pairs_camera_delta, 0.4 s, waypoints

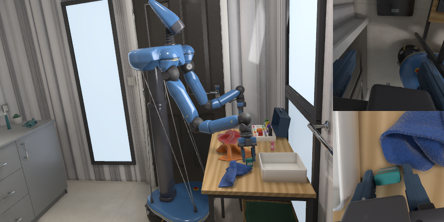R 453 267 1464, 8 99 -9, -99 9 7, 43. L 643 37 2303, 10 96 25, -32 27 -91, 94. Base. Camera 712, -11 -96 -25

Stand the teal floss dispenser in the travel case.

R: position x=+0 y=-1 z=+0 grip=-6 | L: position x=+0 y=+0 z=+0 | base forward=+0 left=+0 turn_left=+0.0
